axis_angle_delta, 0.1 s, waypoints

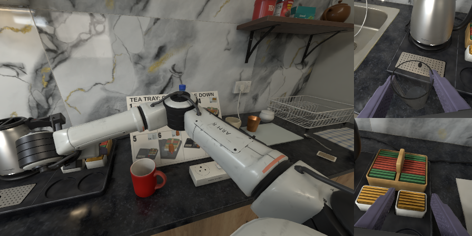R 645 -140 79, 66 -40 -63, -52 -85 0, 71. L 610 168 130, 72 -18 -67, -14 -98 10, 69. Base. Head -46 24. Camera 134 -67 407, 63 -66 -41, -72 -69 0

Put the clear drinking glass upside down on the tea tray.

right position: -0.8 0.4 1.7; rotation: 0.01 0.99 0.16 0.7
left position: -0.2 -0.8 0.3; rotation: -0.87 0.31 0.38 5.0; gripper: 5.9
base: 0.0 0.0 0.0
head: 0.4 0.1
